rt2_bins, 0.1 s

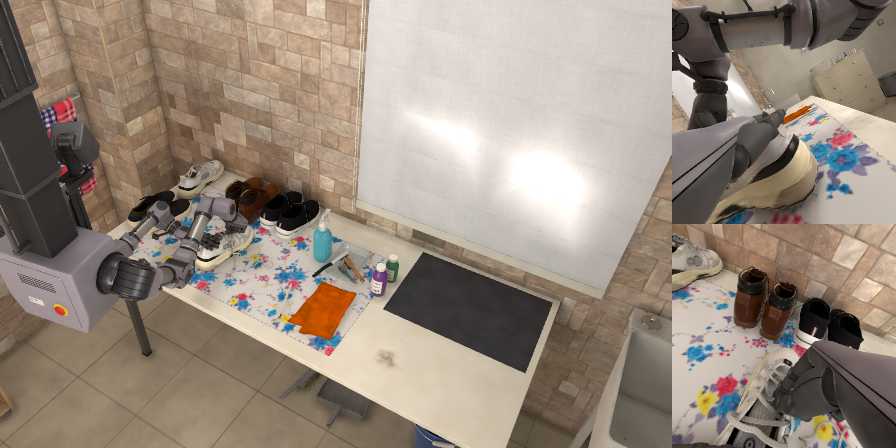R 672 -147 840, -13 27 -95, 94 -26 -20, 0, tips 16 40 125, 21 50 126, 5 44 68, -11 40 60, -27 38 55. L 551 -61 788, -14 -48 -87, -3 88 -48, 30, tips 56 -104 74, 30 -144 96, 5 -153 102, -20 -144 98, -44 -122 86. Base. Camera -801 -1124 2333, 73 25 -64, 35 -94 2

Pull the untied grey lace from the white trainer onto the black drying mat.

0 128 128 128 128 128 128 255 128 128 128 128 128 128 128 128 127 128 128 127 128 128 128 128 128 128 128 128 128 214 128 128 128 128 128 128 128 128 128 128 128 128 128 128 128 128 128 128
